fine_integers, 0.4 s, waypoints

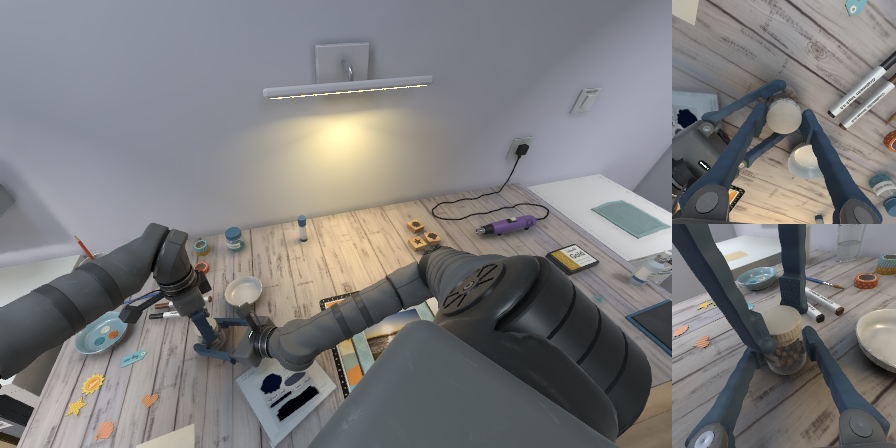R 528 -109 26, 84 42 -34, 45 -89 0, 51. L 526 -111 76, 0 0 -100, 98 -19 0, 45. Camera 76 -62 684, 50 -56 -66, -74 -67 0
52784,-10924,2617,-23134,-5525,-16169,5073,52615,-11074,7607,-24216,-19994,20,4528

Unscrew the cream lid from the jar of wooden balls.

52758,-11081,2421,-23156,-5465,-16098,4148,52608,-11042,7539,-11676,-29151,13,3576
